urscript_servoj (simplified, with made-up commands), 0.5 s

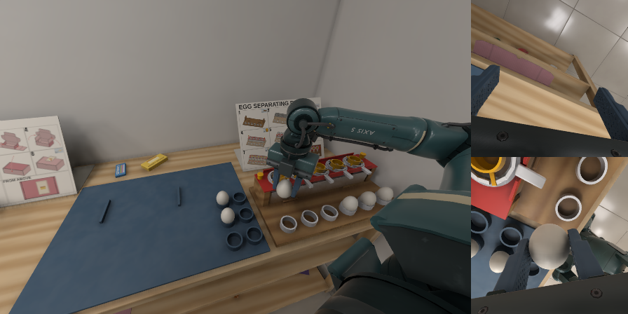R joints 93 84 -87 129 -85 94 109, 328 -335 164, 0 1 -100, -90 -44 0, 42. L joints 47 102 -40 114 101 -94 15, 314 474 207, 0 0 -100, 0 100 0, 110. Torso joints 388. Base. Head -31 35. Camera 105 -45 512, 70 -41 -58, -51 -86 0
right: servoj([1.6200, 1.4616, -1.5098, 2.2474, -1.4914, 1.6483, 1.9042])
right: rq_move(157)
left: servoj([0.8274, 1.7879, -0.6973, 1.9814, 1.7628, -1.6409, 0.2668])
left: rq_move(0)
set_torso([0.388])
set_base([0.000, 0.000, 0.0000])
set_head([-0.5332, 0.6187])

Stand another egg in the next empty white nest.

right: servoj([1.6351, 1.8454, -1.6107, 2.1504, -1.5711, 1.6007, 1.4212])
right: rq_move(163)
left: servoj([0.8159, 1.7899, -0.6884, 1.9812, 1.7639, -1.6378, 0.2665])
set_base([0.000, 0.000, 0.0003])
